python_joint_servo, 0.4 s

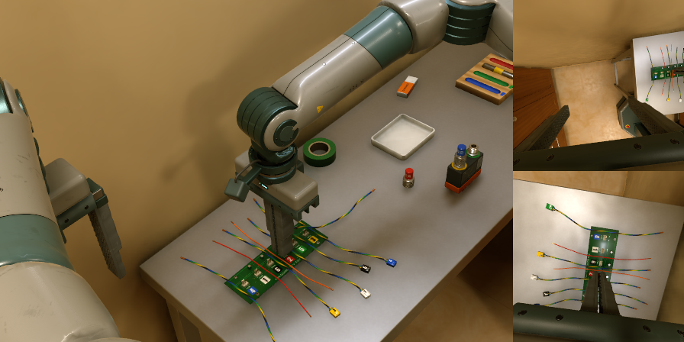R joints 102 1 -103 84 -77 78 -9, 581 111 30, 0 0 -100, 100 0 0, 4. L joints -27 131 31 91 125 -87 21, 559 462 257, 0 0 -100, 0 -100 0, 128. Torso joints 614. Camera 39 591 869, 57 -47 -68, -69 -71 -9
right.servo_j([1.783, 0.013, -1.805, 1.469, -1.336, 1.367, -0.164])
right.gripper.move(0.004)
left.servo_j([-0.473, 2.282, 0.544, 1.586, 2.189, -1.518, 0.358])
left.gripper.move(0.128)
torso.move(0.614)

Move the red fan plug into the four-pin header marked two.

right.servo_j([1.784, 0.013, -1.804, 1.467, -1.334, 1.369, -0.166])
right.gripper.move(0.016)
left.servo_j([-0.473, 2.281, 0.544, 1.587, 2.189, -1.518, 0.359])
